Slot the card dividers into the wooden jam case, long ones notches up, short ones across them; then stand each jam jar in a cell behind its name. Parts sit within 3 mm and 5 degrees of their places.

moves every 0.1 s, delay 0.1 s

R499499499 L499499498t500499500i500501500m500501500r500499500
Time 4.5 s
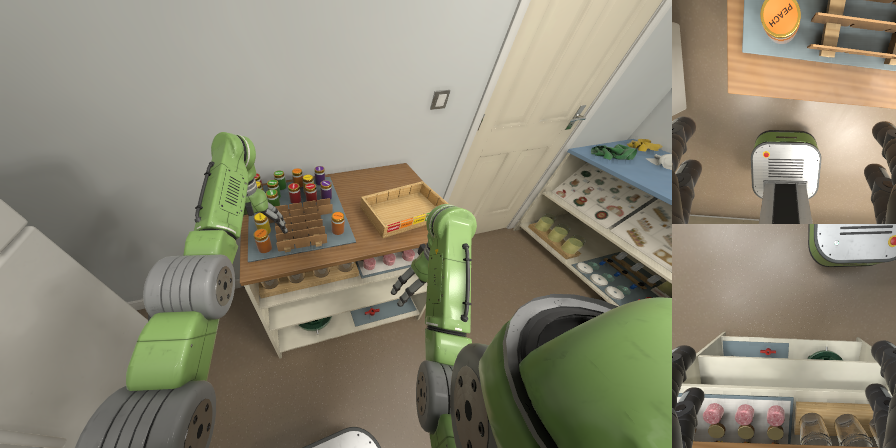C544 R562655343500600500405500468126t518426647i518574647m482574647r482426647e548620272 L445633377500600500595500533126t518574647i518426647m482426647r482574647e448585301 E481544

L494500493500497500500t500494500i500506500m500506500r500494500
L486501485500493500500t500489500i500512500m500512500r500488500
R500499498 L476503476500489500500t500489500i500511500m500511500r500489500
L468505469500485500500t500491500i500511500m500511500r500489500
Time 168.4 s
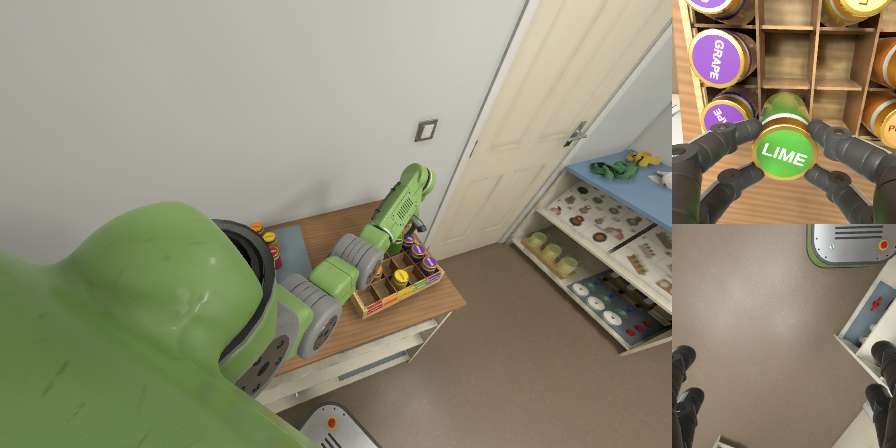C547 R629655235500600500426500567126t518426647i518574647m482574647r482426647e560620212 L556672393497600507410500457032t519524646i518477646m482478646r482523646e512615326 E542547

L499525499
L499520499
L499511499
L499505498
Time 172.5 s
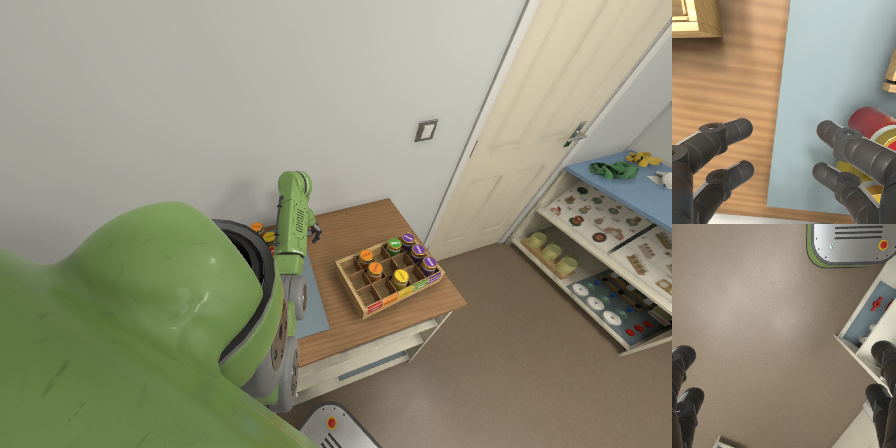C547 R629655235500600500426500567126t518426647i518574647m482574647r482426647e561620213 L467674390500600503408501461047t518532647i518469647m482469646r482531646e470628313 E542547

L446501497500501501500
L446501498
L445501498499501501500
L446501497
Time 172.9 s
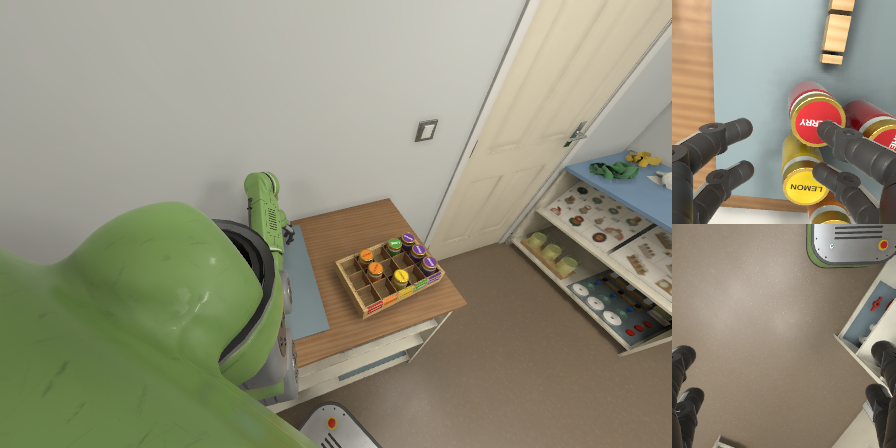C547 R629655235500600500426500567126t518426647i518574647m482574647r482426647e561620213 L444674389500600503407501462047t518532647i518469647m482469646r482531646e462627315 E542547

L446500497500501500500
L446500497500501500500
L445500497
L446501497499500501500
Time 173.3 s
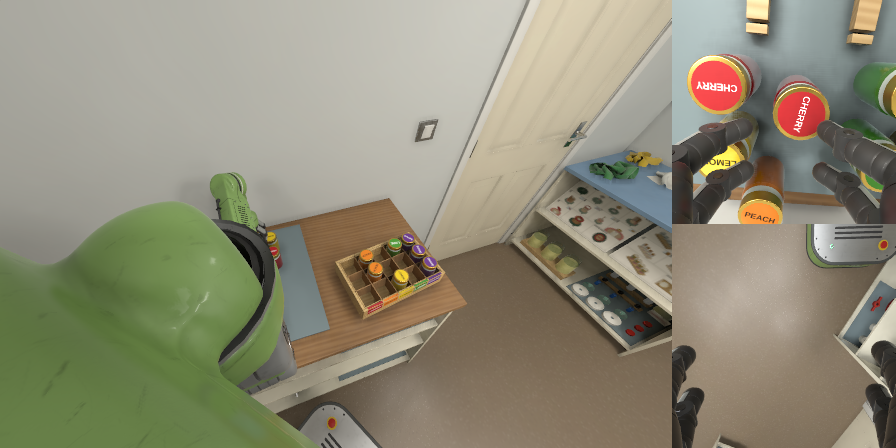C547 R629655235500600500426500567126t518426647i518574647m482574647r482426647e561620213 L421675389500600501407501464047t518532647i518469647m482469646r482531646e451623319 E542547

L451500497
L460499498500501501500
L473499498
L488499498
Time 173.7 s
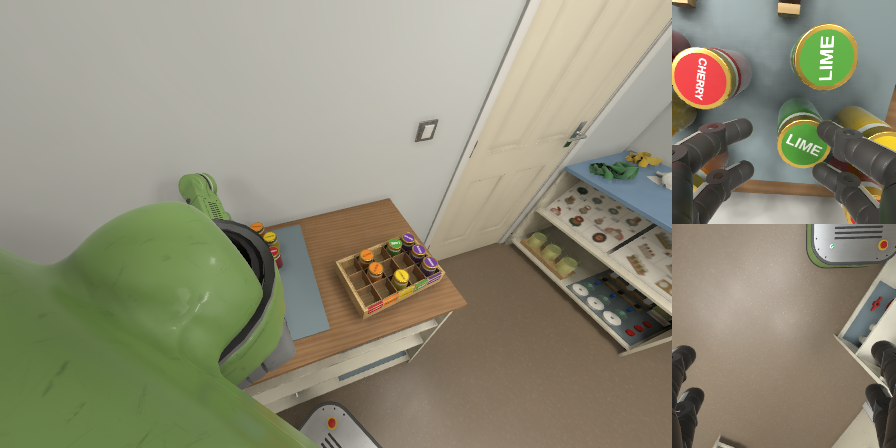C547 R630655235500600500426500567126t518426647i518574647m482574647r482426647e562620213 L401676388500600500407500464047t518532647i518469647m482469646r482531646e442618323 E542547

hold
hold
hold
Le499489501
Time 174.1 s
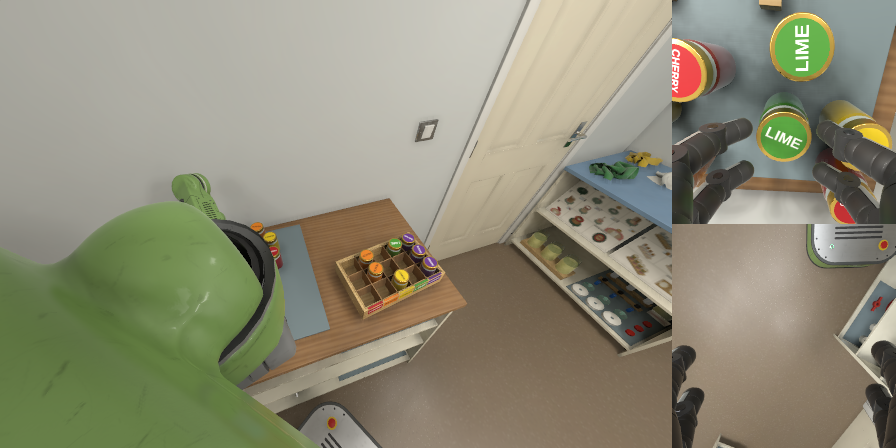C547 R630655235500600500426500567126t518426647i518574647m482574647r482426647e562620213 L400676388500600500407500464047t518532647i518469647m482469646r482531646e442618323 E542547

Le499489501
Le499490501
L500500498
L500505498
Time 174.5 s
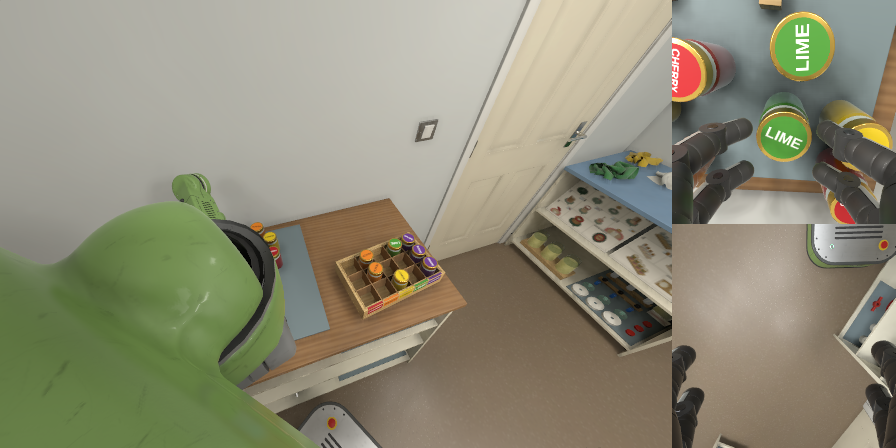C547 R630655235500600500426500567126t518426647i518574647m482574647r482426647e562620213 L400676388500600500407500464047t518532647i518469647m482469646r482531646e442618323 E542547

L500511499t500497500i500503500m500503500r500498500
L500514500t500495500i500505500m500505500r500495500
L500514499t500495500i500505500
L500508499t500495500i500505500m500505500r500495500
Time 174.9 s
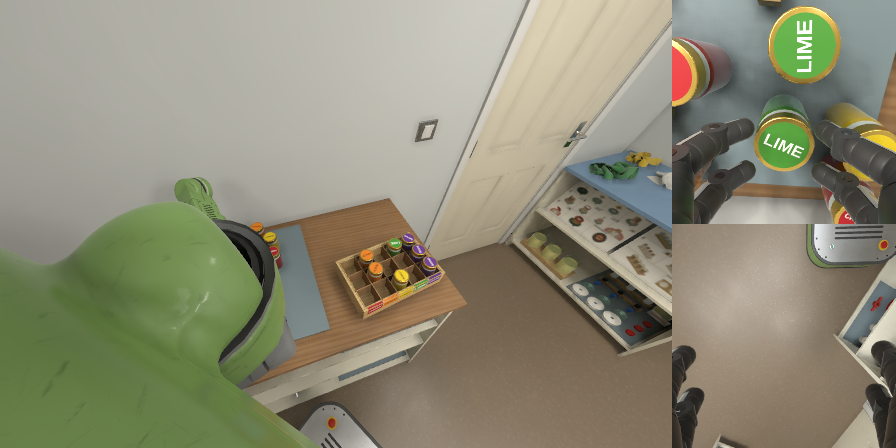C547 R630655235500600500426500567126t518426647i518574647m482574647r482426647e562620213 L400681388500600500407500464040t518528647i518472647m482472646r482528646e442620323 E542547

L500503499t500495500i500505500m500505500r500495500
Lt500501500i500501500m500505500
Lt500501500m500500501r500499500
Lt500492498i500510498m500509498r500492498
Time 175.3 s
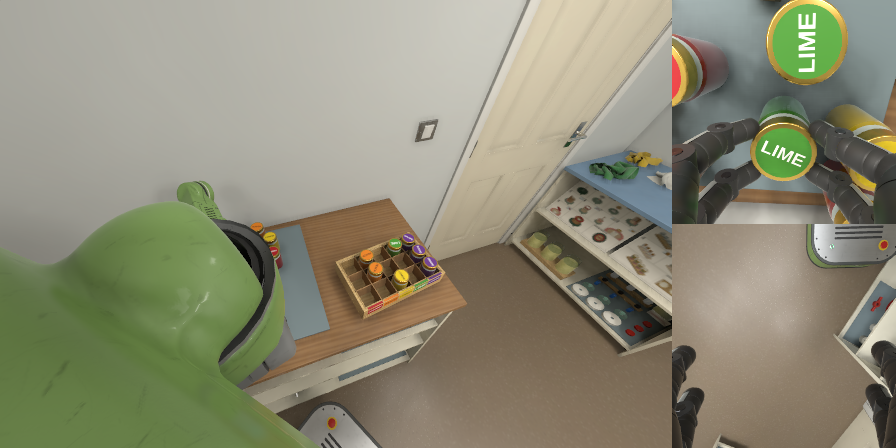C547 R630655235500600500426500567126t518426647i518574647m482574647r482426647e562620213 L400683388500600500407500464037t518527647i518474647m482475647r482525647e442620323 E542547

L500500499500500499500t500486496i500517495m500516495r500484495
L500499498t500486496i500519494m500518494r500482494
L500496498
L500484498r500484495
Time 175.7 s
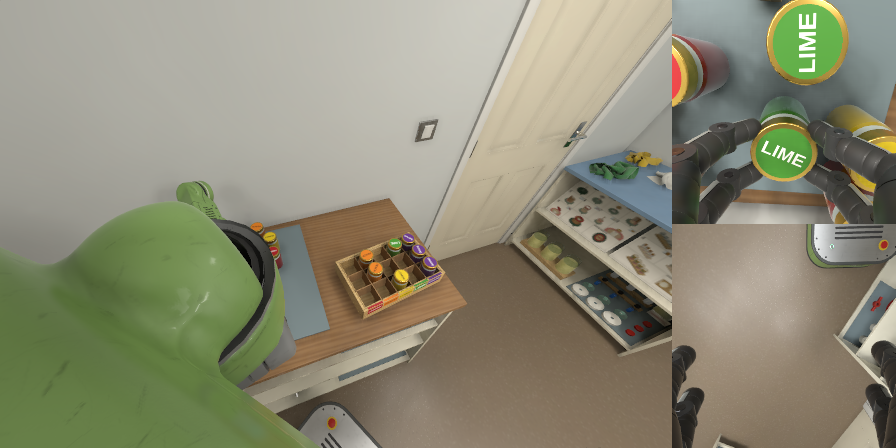C547 R630655235500600500426500567126t518426647i518574647m482574647r482426647e562620213 L400683388500600500407501464033t519524646i518475647m482477647r482523646e442620323 E542547

L500469499i500519493m500518493r500483494
L500455499t500485495i500522492m500520492r500480493
L503446499t500483494i500524491m500522491r500478492
L512447498i500525491m500523491r500477491
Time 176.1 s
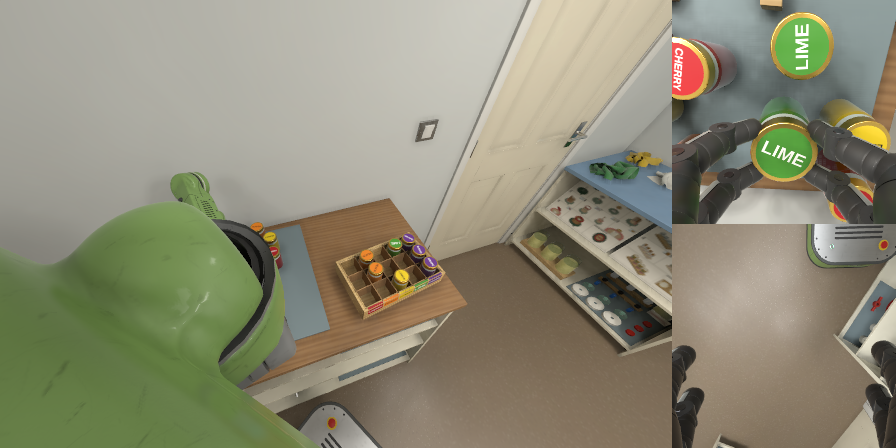C547 R630655235500600500426500567126t518426647i518574647m482574647r482426647e562620212 L400669388500600501407500464032t519524646i518476646m482478646r482523646e442614323 E542547

L524454498
L538470497t499483494
L549485497500499500500
L555496496
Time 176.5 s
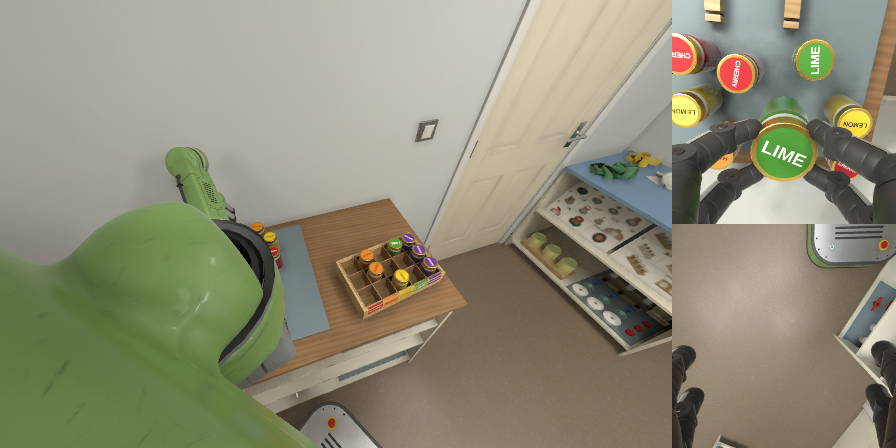C547 R630655235500600500426500567126t518426647i518574647m482574647r482426647e562620213 L412654387500600501407500464032t519524646i518476646m482478646r482523646e450612320 E542547

L556498496499499499500
L555499496499499499500e525504490
L554499496
L555500496
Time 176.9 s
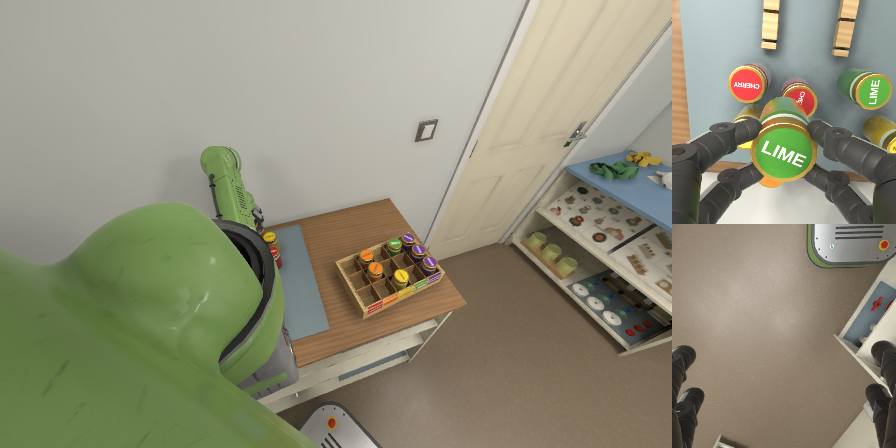C547 R629655235500600500426500567126t518426647i518574647m482574647r482426647e561620212 L435654386499600501407500463032t519524646i518476646m482478646r482523646e460615315 E542547

L555500496500499499500
L555500496
L555499495
L555500495499499499500
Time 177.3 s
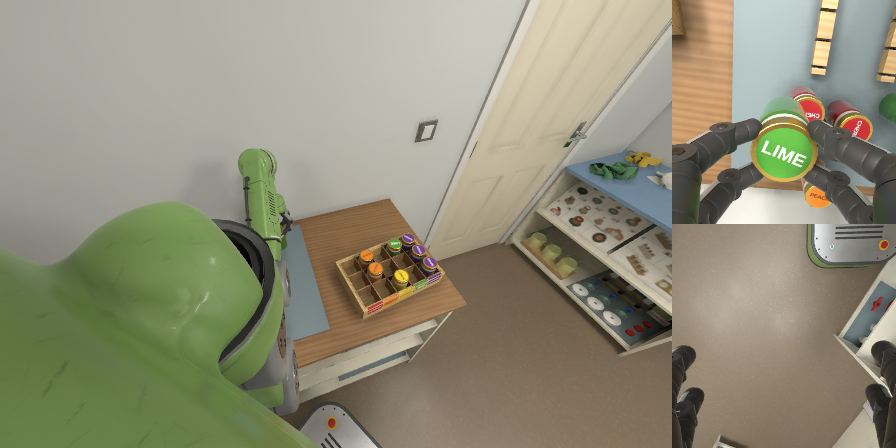C547 R629655235500600500426500567126t518426647i518574647m482574647r482426647e561620213 L458655385500600501408500462032t519524646i518476646m482478646r482523646e469618312 E542547

L554500496
L554499496
L554499496500499499500
L553500496
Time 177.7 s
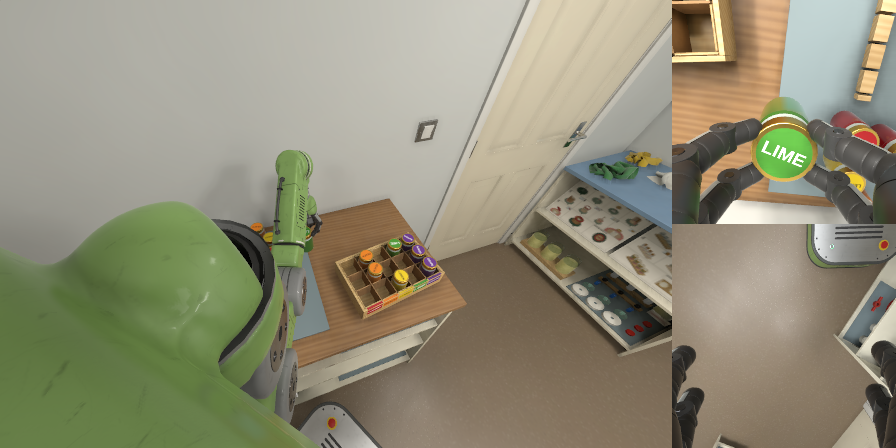C547 R629655235500600500426500567126t518426647i518574647m482574647r482426647e561620212 L481655384500600500408500461032t519524646i518476646m482478646r482523646e477619311 E542547

L553500496
L553500495
L553499496501499499500
L554499496
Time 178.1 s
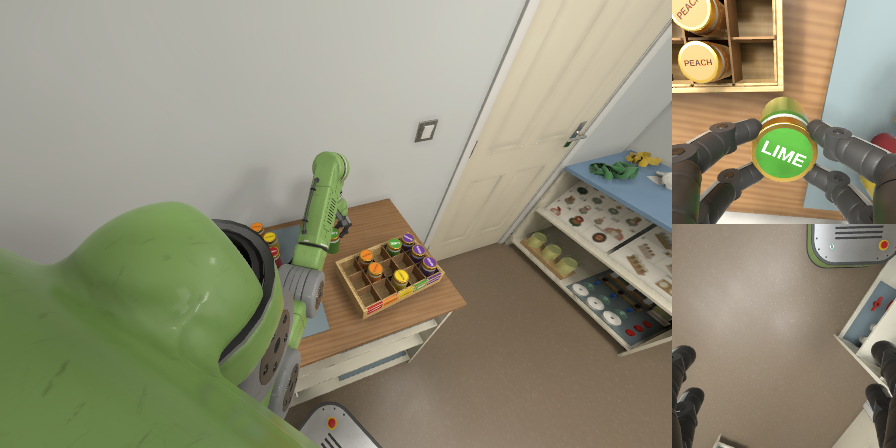C547 R629655235500600500426500567126t518426647i518574647m482574647r482426647e561620212 L504656382500600500408500460032t519524646i518476646m482478646r482523646e486621313 E542547

L554499496500499499500
L553500496
L553500496
L553499496501499499500
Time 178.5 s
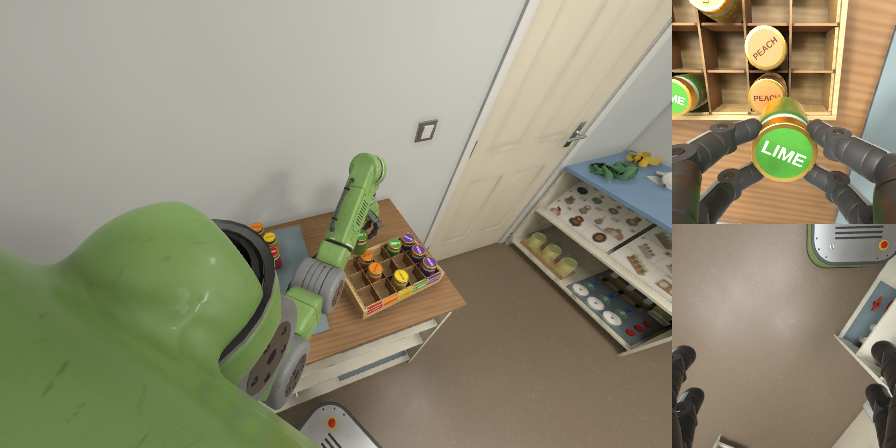C547 R629655235500600500426500567126t518426647i518574647m482574647r482426647e561620212 L528657381500600500409500458032t519524646i518476646m482478646r482523646e497621317 E542547

L553499496
L553499496
L551499496
L543499496500499499500
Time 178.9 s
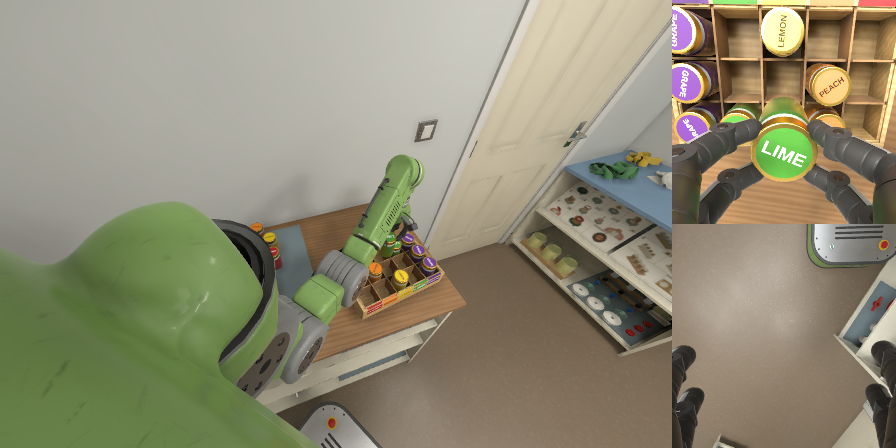C547 R629655235500600500426500567126t518426647i518574647m482574647r482426647e561620212 L551657380500600500409500458032t519524646i518476646m482478646r482523646e509620321 E542547

L533498497
L517498498
L504498499
L498498500501500499500
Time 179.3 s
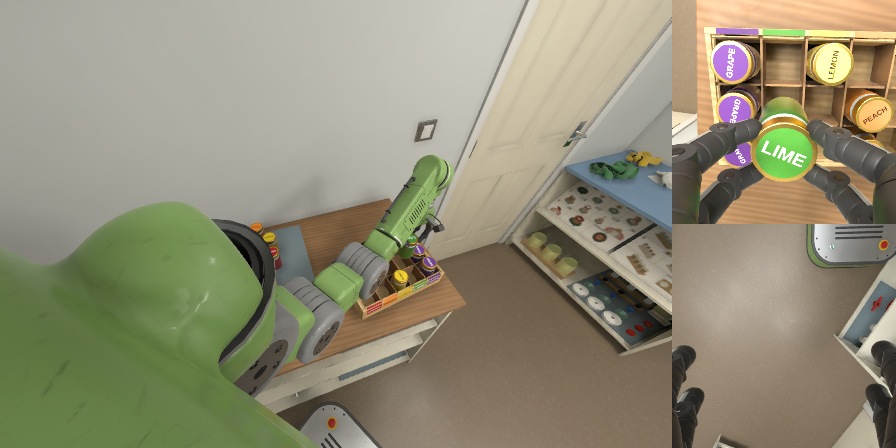C547 R629655235500600500426500567126t518426647i518574647m482574647r482426647e560620212 L562657379500600500410500457032t519524646i518476646m482478646r482523646e514617323 E542547

hold
L498500500
L498507500
L499516499499500500500
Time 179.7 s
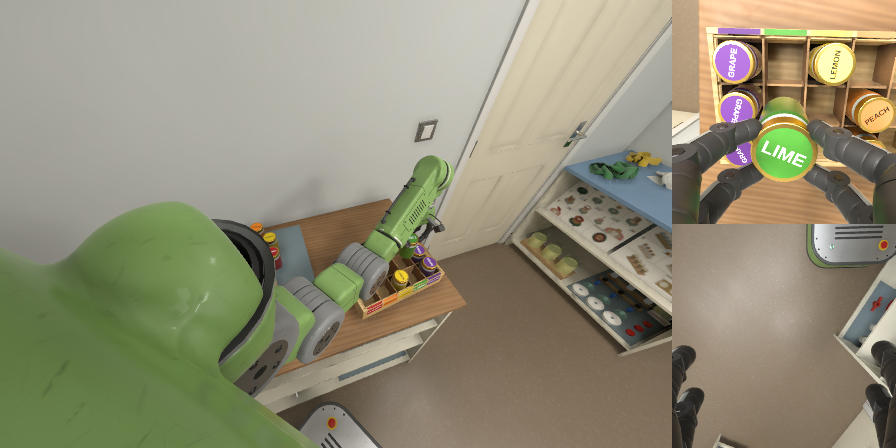C547 R629655235500600500426500567126t518426647i518574647m482574647r482426647e561620212 L563658379500600500410500457032t519524646i518476646m482478646r482523646e515618323 E542547

L499523499
L499526499i501524491m501522491r501477491
L498525499
L498523499i501524491m501522491r501477491
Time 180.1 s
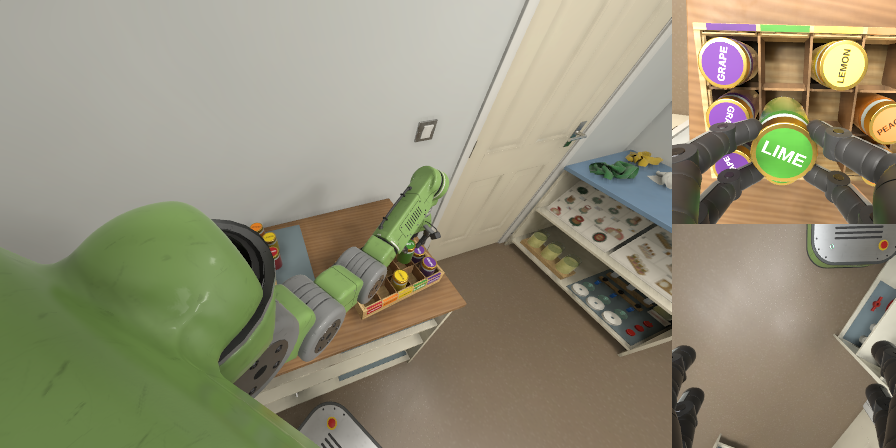C547 R629655235500600500426500567126t518426647i518574647m482574647r482426647e560620212 L562669379500600499410499457032t519524646i518476646m482478646r482523646e513623322 E542547

L499524499i501524491m501522492r501477492
L499525499i501524491m501522492r501477492
L499520499i501524491m501522491r501477491
L499512499i501524491m501522491r501477491
